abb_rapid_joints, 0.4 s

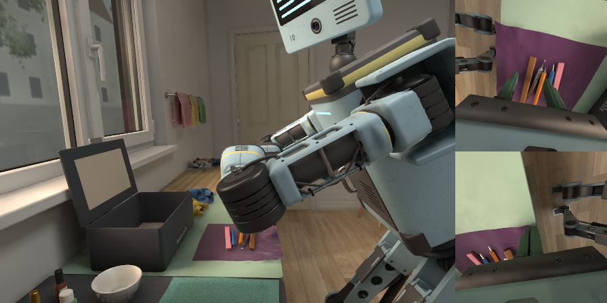R joints 86 33 -91 129 59 -92 5, 313 -100 17, 0 0 -100, -100 -1 0, 2. L joints 91 20 -85 112 68 -96 0, 380 31 55, -1 1 -100, 100 -1 -1, 51. Torso joints 409. Base. Camera 332 792 389, 13 -98 -14, -99 -13 -5
T_ROB_R: MoveAbsJ [85.7,33.0,-91.2,128.8,58.5,-92.4,5.1], vmax, fine, tool0;
T_ROB_R: g_MoveTo 1.7;
T_ROB_L: MoveAbsJ [91.2,19.8,-84.6,112.4,67.5,-96.0,-0.1], vmax, fine, tool0;
T_ROB_L: g_MoveTo 50.7;
Set_torso [408.7];
Set_base [0.0,0.0,0.0];

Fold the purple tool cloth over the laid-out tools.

T_ROB_R: MoveAbsJ [85.6,33.0,-91.2,128.7,58.5,-92.3,5.1], vmax, fine, tool0;
T_ROB_R: g_MoveTo 0.0;
T_ROB_L: MoveAbsJ [92.1,14.5,-85.7,104.5,67.0,-93.8,-2.1], vmax, fine, tool0;
T_ROB_L: g_MoveTo 53.7;
